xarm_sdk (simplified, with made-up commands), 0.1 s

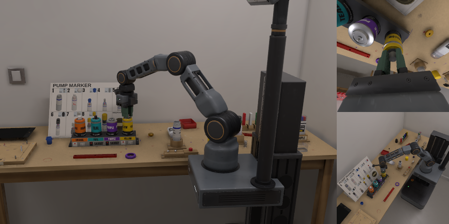R 450 -370 150, 1 0 -100, -74 -67 0, 17. Base. Camera 384 1246 647, -8 -95 -29, -100 8 1
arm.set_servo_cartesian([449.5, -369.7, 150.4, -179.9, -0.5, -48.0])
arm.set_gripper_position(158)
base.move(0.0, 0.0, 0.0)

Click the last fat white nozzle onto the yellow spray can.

arm.set_servo_cartesian([449.6, -369.7, 132.3, -179.9, 0.0, -48.0])
arm.set_gripper_position(78)
